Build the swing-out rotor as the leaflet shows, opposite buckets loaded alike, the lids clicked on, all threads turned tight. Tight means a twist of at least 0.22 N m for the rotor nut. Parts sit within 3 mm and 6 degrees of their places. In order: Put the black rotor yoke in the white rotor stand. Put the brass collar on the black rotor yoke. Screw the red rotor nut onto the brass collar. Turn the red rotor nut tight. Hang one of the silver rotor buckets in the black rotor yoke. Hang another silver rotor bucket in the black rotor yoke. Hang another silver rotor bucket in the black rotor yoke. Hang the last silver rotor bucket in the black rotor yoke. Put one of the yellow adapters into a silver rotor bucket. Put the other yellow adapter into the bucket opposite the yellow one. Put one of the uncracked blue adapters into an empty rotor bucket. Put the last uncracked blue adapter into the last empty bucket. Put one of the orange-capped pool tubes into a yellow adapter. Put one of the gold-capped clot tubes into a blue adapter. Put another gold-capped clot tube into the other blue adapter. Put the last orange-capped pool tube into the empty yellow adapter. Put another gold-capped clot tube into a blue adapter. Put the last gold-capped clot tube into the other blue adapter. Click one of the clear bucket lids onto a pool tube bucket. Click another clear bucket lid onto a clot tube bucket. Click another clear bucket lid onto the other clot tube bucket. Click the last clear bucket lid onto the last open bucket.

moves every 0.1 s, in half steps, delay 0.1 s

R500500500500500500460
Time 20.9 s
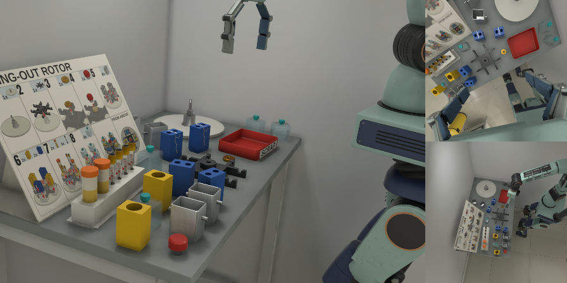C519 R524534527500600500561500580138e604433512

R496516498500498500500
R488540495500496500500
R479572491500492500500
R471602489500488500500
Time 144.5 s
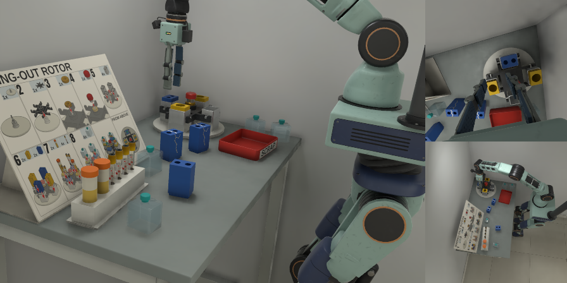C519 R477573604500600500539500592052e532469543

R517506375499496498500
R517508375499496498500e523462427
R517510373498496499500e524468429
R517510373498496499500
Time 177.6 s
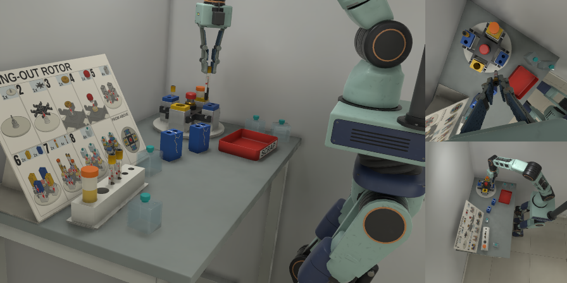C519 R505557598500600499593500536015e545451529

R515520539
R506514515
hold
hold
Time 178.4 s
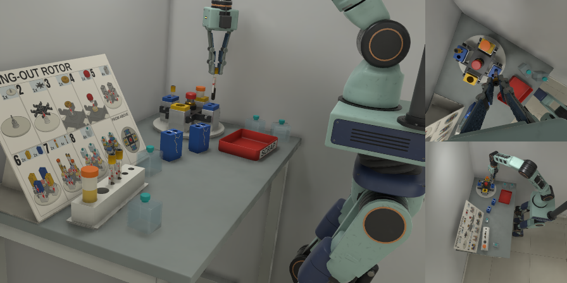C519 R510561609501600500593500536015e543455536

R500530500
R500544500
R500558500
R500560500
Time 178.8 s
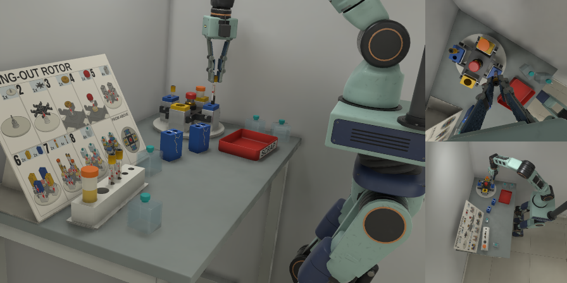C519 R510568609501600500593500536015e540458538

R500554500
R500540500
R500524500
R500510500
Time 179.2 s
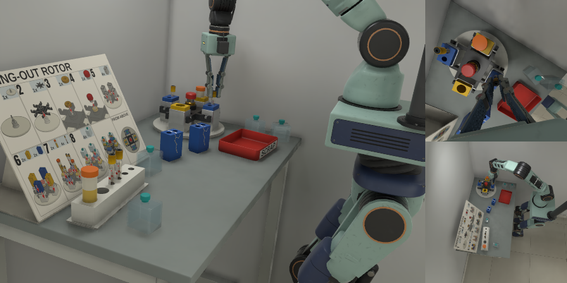C519 R510580609501600500593499536015e537462541

hold
hold
R500500500500500500510
hold
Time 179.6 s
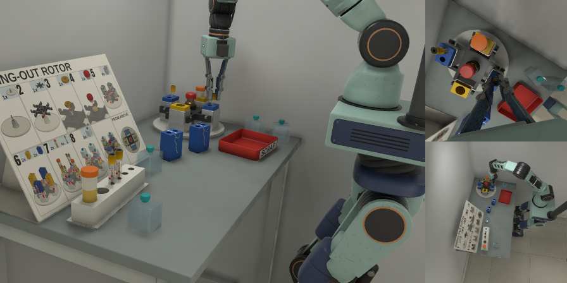C519 R510581609500600500593500536015e536463541

hold
hold
R502496499
R500474500
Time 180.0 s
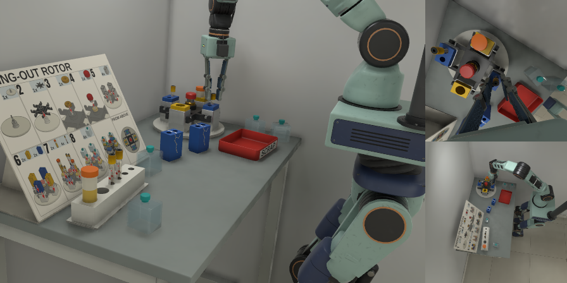C519 R510581609500600500593500536025e536463541

R498454494500500500524
R488452470500498500500e511476464
R477464438500496500500
R462482409500496500500
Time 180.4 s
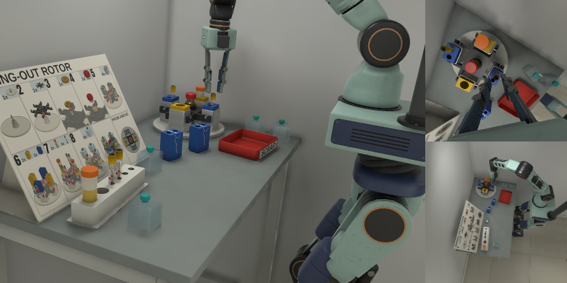C519 R509574607500600500593500536034e539459537

R455494390500496500500
R452500380499496498500
R451500376499494498500e507490428
R452502378500494500500e508494429
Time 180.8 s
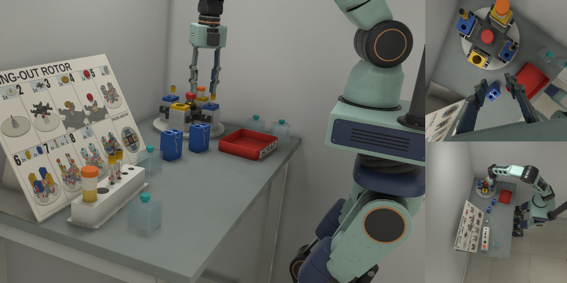C519 R500571584500600500592500539049e541454522

R452500380498496501500e509496435
R452500378498496501500
R452502378500494500500
R452502378500494500500
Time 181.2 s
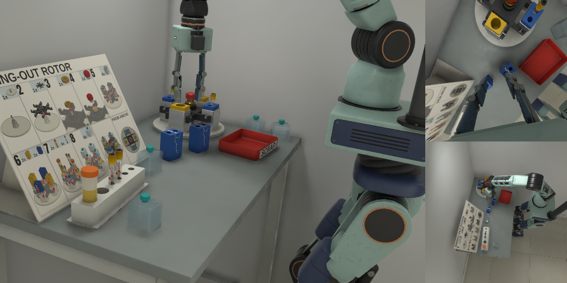C519 R489571557500600501590500543049e544453507

R452500378498496501500
R454500380498496501500
R452500380498494501500e498520447
R452502380498494501500e495526445
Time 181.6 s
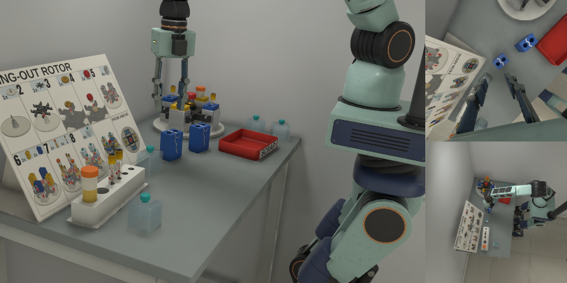C519 R479571530500600501589499546049e545454495

R452502378498494501500
R453500382500494500500
R452500378500494500500
R451502376498496501500
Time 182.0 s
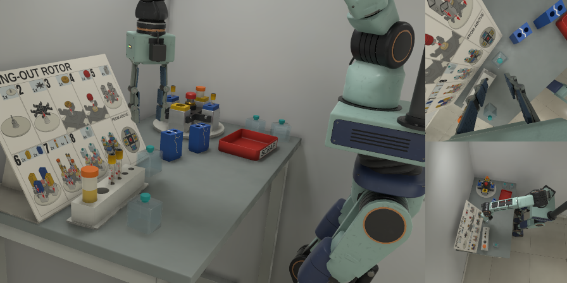C519 R468571503501600501587499550049e543461484

R452502378499496502500
R452500378499494502500e483552459
R452502380498494501500e477560463
R454508386498494501500e472566473
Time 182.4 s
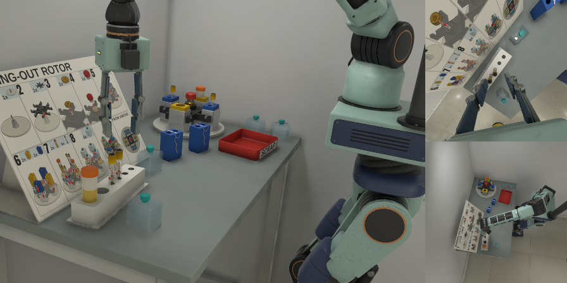C519 R457571476500600501585499553049e540471474

R460514399
R473522431499498502500
R484526465499498502500
R492518488
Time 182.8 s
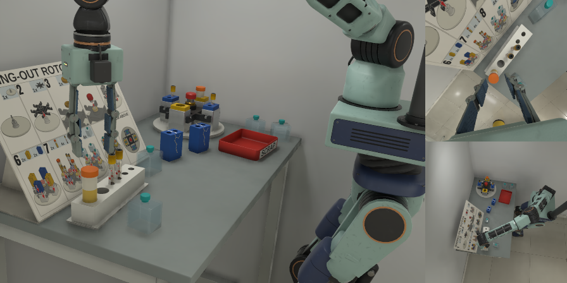C519 R449575454500600502583499556049e534486469

hold
R498498501498500501500
R501498502
R501504502
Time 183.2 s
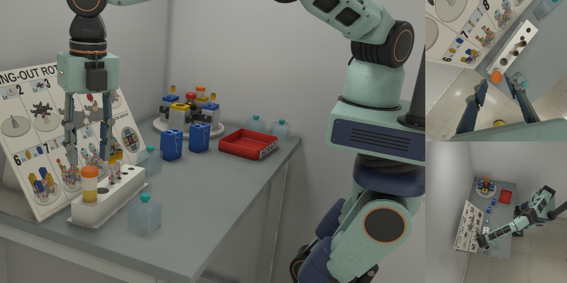C519 R448577453500600501583500556049e533488469

R501522502
R501538502
R501538502
R502528499500500500478
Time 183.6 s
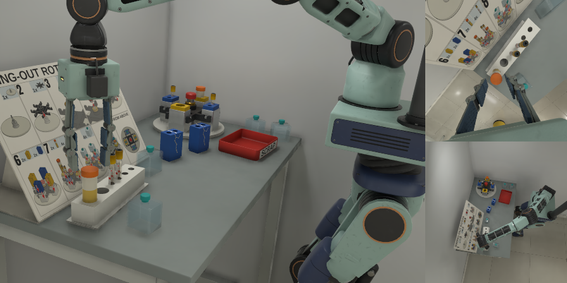C519 R448581453500600500583500556049e532490469

R500514500
hold
hold
hold
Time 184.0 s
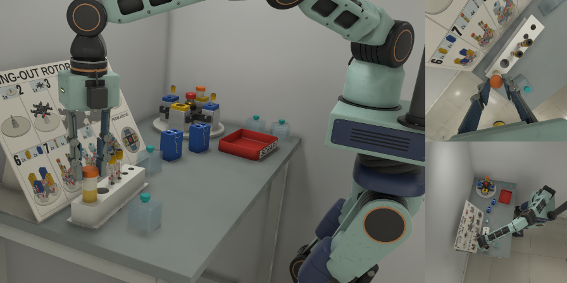C519 R448585453500600500583500556032e532491469

hold
R500496500
R500480500
R500460500
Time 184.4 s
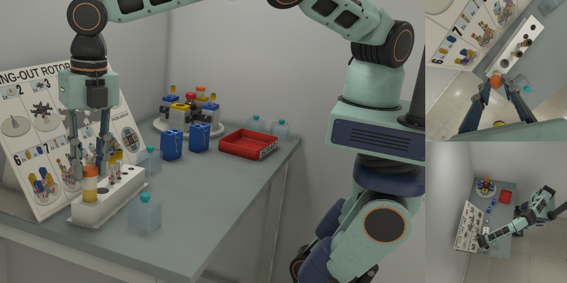C519 R448584453500600500583500556031e532491469

R500440500
R501426504
R505412519
R509402541e521446517
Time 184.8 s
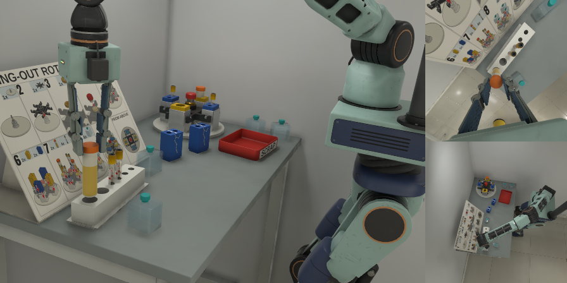C519 R449570454500600500583500556031e533486470

R518414572
R525436597
R528456617
R530472624
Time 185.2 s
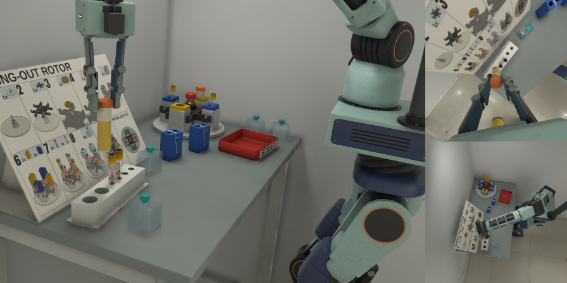C519 R453553471500600500583500556031e539471476

R531484626
R531492626502502499500e516462537
R531498626e510472537
R530502623e505476540
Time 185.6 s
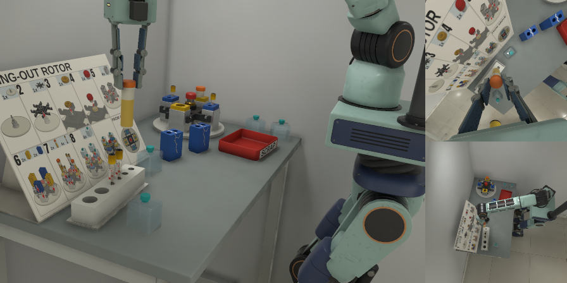C519 R460550499500600500583500555031e544459485

R531506626e500480544
R531506626500502500500e498484546
R531506626
R531506626
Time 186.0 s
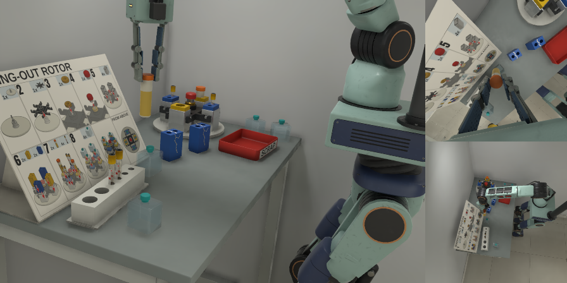C519 R467551527500600500584500555031e545455495

R531508626
R530508624502502499500
R530508624
R530508624e481512553
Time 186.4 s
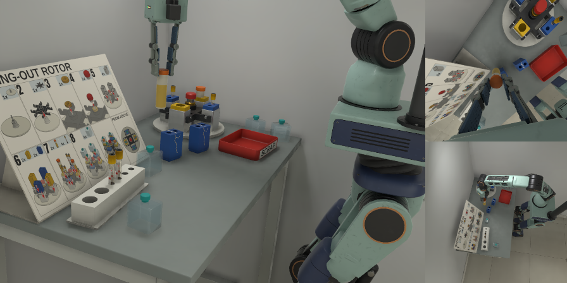C519 R473553555500600500584500554031e543453507

R531506626e478516556
R530508624
R529510619
R527512607502502499500
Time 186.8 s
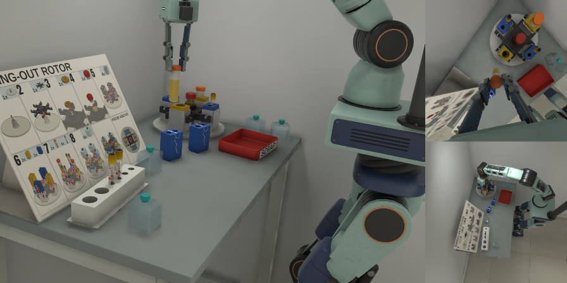C519 R480555583500600500584500554031e538456521

R518518574
R509524539
R502516516
hold
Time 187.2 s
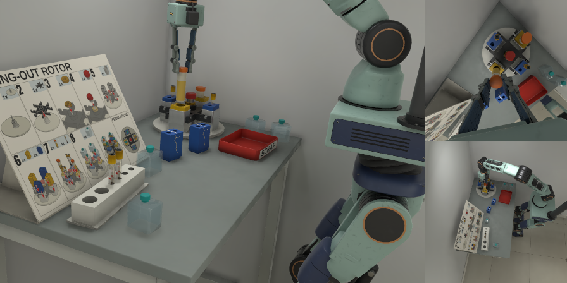C519 R484559597501600500585499553031e535461531

R501500498
hold
hold
R500506500
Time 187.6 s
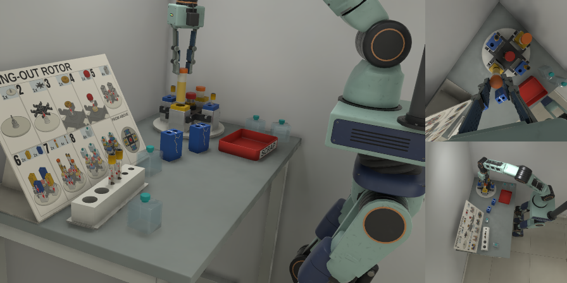C519 R484559597500600501585499553031e535461531

R500514500
R500524500
R500530500
R500544500
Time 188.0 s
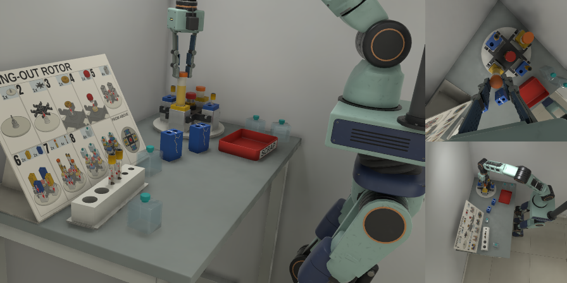C519 R484563597501600500585499553031e534462532

R500558500e482524503
R500562500e480526503
R500556500e483522505
R500538500e489516505
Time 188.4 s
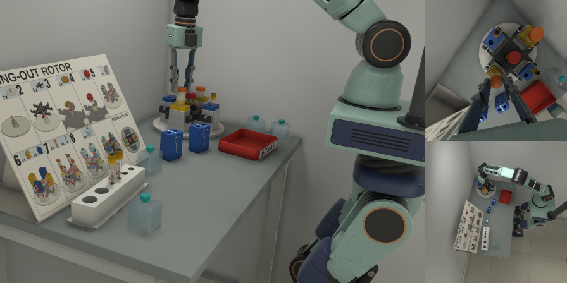C519 R484576597501600500584499553031e531467533

R502524499e493510504
R500510500
hold
hold
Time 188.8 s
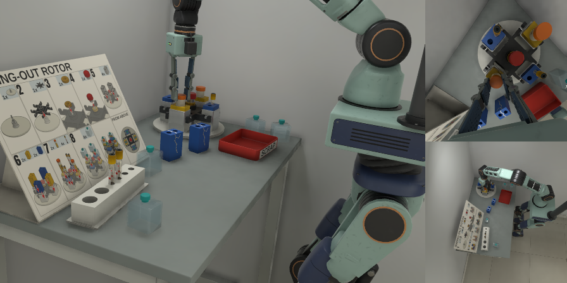C519 R484580597501600501585499553031e529469533

R500500500500500500511
hold
hold
hold
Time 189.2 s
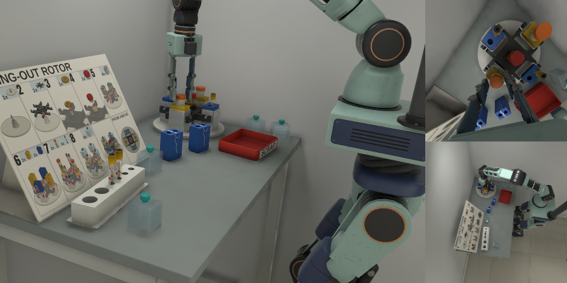C519 R484580597501600501585499553042e529469533

R500496500
R500478500
R499460496500500500490
R494456471500504500500
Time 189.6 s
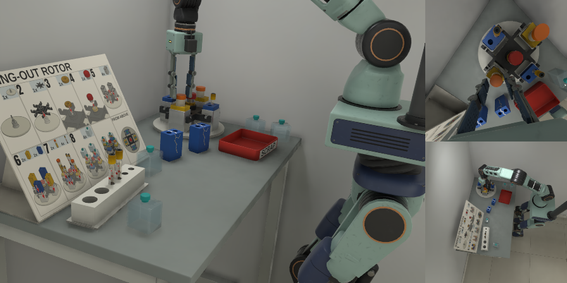C519 R484577597500600501585499553042e530468533

R487466439500508500500
R478482406500510500500
R473494387500514500500e506484426
R471500379499516498500e505492422
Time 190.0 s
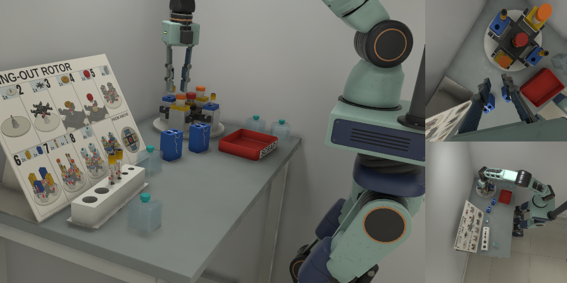C519 R480571581500600501588500548032e533462524

R470500376499516498500e509492427
R473500379500514500500e512494430
R472502377498514501500e512498432
R472502377498516501500e511504435
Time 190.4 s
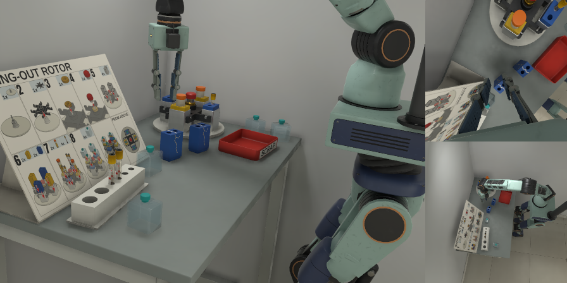C519 R474571554500600501593499537032e535460507

R472502377500516500500
R472500377500514500500
R472500377498514501500
R471502379498516501500
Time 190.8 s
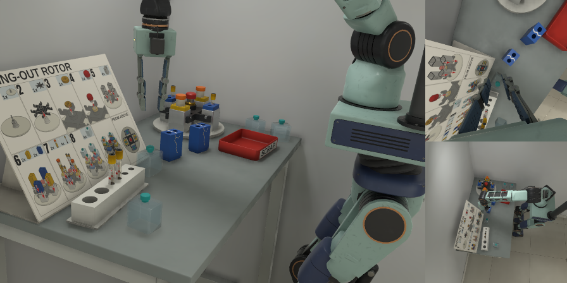C519 R468571527500600501597500526032e538462493

R472502375498516501500
R472502377500516500500e505528443
R473500381500514500500e504532445
R474506385498514501500e500534454
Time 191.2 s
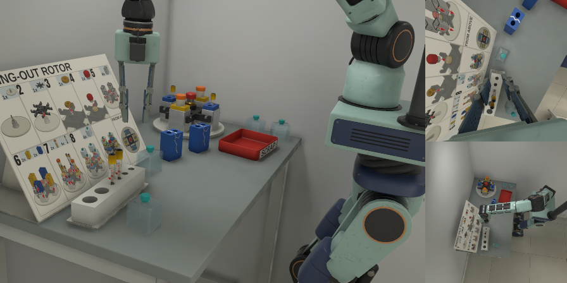C519 R462571500500600501599499514032e540466480

R476514397498514501500
R483522432
R492526465498504501500
R497518488
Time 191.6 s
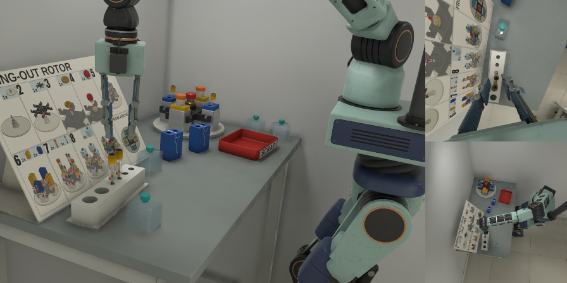C519 R457575481501600501600499506032e540474472

hold
hold
hold
R502524501
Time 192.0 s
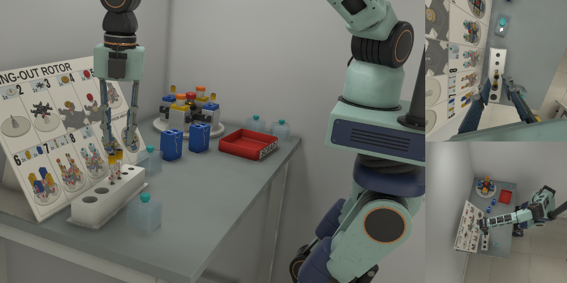C519 R457576480500600500600500505032e539475471

R502546501
R501546502
R500532500501500502478
R500516500
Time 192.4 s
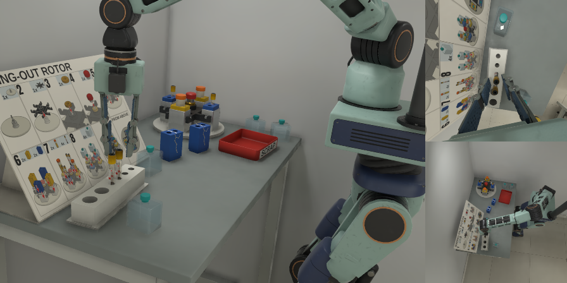C519 R457585480500600500600500505032e537478471

hold
hold
hold
hold
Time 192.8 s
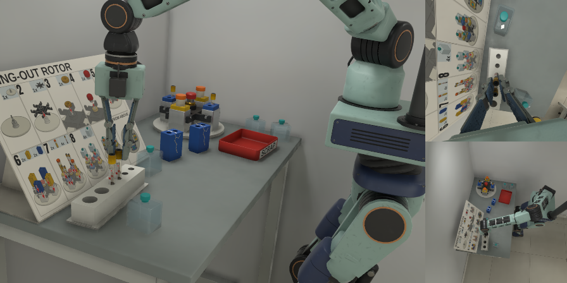C519 R457586480500600500600500505015e537479471

R500496500500500500495
R502480499
R502460499
R500440500
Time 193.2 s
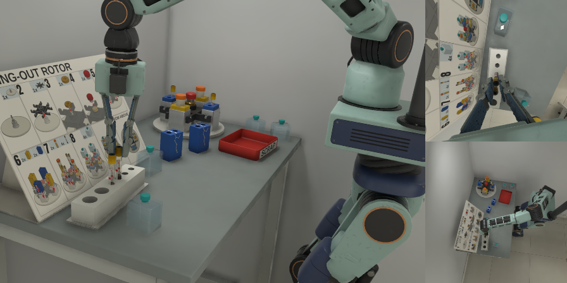C519 R458583480499600500600501506015e538478471

R500432506e514474506
R503440532e512474513
R507456564499502498500e505472526
R511472599499506498500e498472538
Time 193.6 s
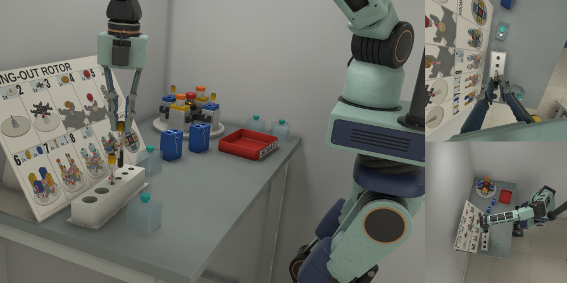C519 R458570485499600501600501505015e541472473

R513482621500508500500e492474546
R515490629500508500500e489478549
R512490627500508500500e485484550
R513488631502508499500e481490553
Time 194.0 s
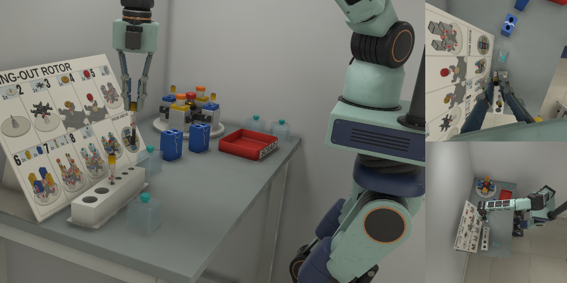C519 R461566511500600500600500500015e540466482

R515488629501508498500e482494555
R514488627502508499500e481498557
R512488627500508500500e481500559
R515488631500508500500e478504564
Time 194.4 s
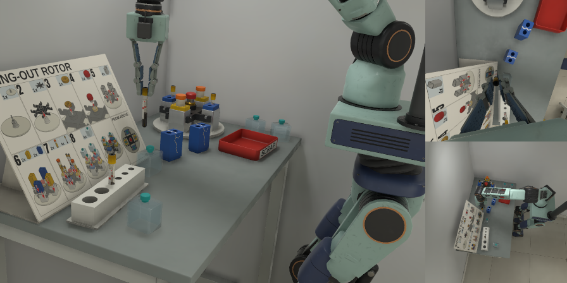C519 R464563540500600500600500493015e535464495

R515490631502508499500
R513490629502508499500
R515490629502508499500
R515488629501506502500
